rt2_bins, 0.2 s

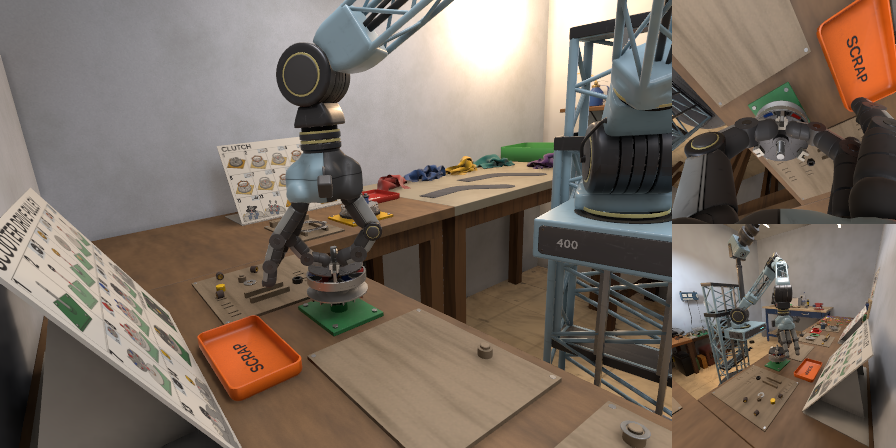R 571 -264 99, 0 0 -100, 73 -68 0, 8, tips 0 -19 158, 30 95 175, 0 12 160, -30 102 174. Base. Camera 950 187 321, -64 -73 -26, -73 67 -9

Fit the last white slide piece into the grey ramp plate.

0 128 128 126 128 128 128 255 128 128 128 128 128 128 128 128 128 128 128 128 128 128 128
